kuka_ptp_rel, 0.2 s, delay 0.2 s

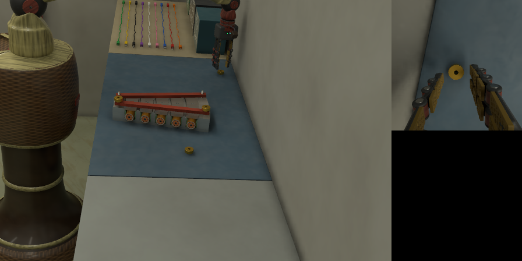R joints -24 59 14 43 0 63 -92, 770 336 54, -1 0 -100, -90 -44 1, 45. Torso joints 280. Base. Camera 657 -1738 935, 1 86 -51, 99 4 10

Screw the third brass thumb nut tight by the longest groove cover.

PTP_REL {A1 0.04, A2 0.90, A3 0.20, A4 -0.34, A5 0.00, A6 -0.75, A7 -0.04}
